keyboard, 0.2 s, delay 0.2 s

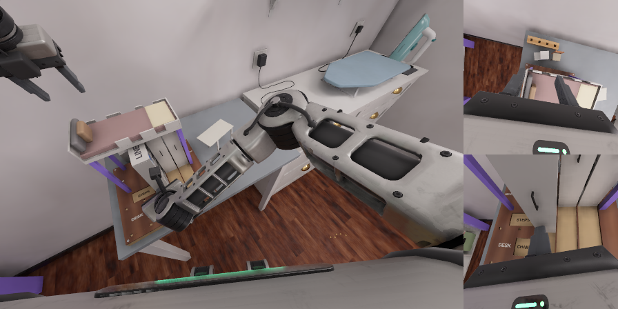R -231 474 208, -54 66 52, 69 0 72, 0. L -400 199 338, -18 94 29, 86 0 52, 60. Base. Head -5 53. Camera 539, 0 80 60, 100 0 0

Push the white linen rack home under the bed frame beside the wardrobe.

R> a12 w20
